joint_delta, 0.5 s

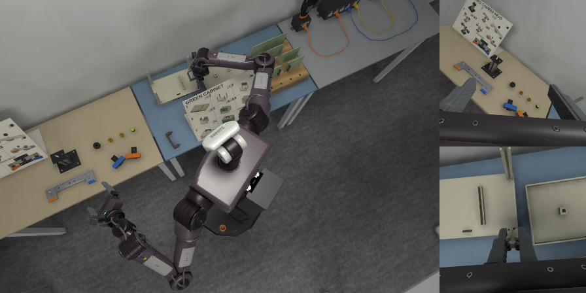R joints 52 69 -62 97 -70 -30 -38, 508 -416 953, 29 -19 -94, -55 -83 0, 15. L joints -26 45 69 143 -74 -10 -67, 427 372 1245, 90 -13 -42, 2 -94 33, 110. Torso joints 826. Base. Camera -29 216 2406, 14 -24 -96, -84 -55 2

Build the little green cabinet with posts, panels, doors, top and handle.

R482492490483536492481485 B500500500
